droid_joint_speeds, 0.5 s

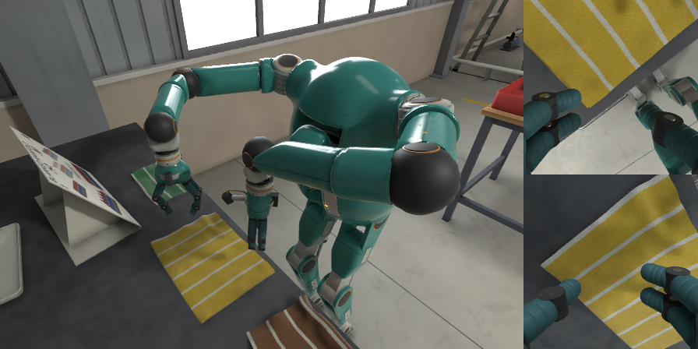R joints 89 50 -70 92 91 -85 -88, 502 -115 962, 3 8 -100, -85 52 2, 50, tips 0 -34 145, 12 33 146, -12 33 146. L joints 103 54 -89 118 -85 72 -47, 386 86 953, 4 -5 -100, -65 -76 1, 50, tips 0 34 145, 12 -33 146, -12 -33 146. Torso joints 479. Base. Camera 667 527 1513, -45 -67 -59, -81 58 -4

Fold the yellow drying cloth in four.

[0.12, -0.37, -0.08, -0.56, 0.00, -0.14, 0.29, 0.60, 0.000, 0.000, 0.000, 0.000, 0.000, 0.000, 0.000, 0.000, 0.000, 0.06, -0.19, -0.05, -0.10, -0.03, -0.01, 0.72, 0.61, 0.000, 0.000, 0.000, 0.000, 0.000, 0.000, 0.000, 0.000, 0.000, 0.001, 0.000, 0.000, 0.000]
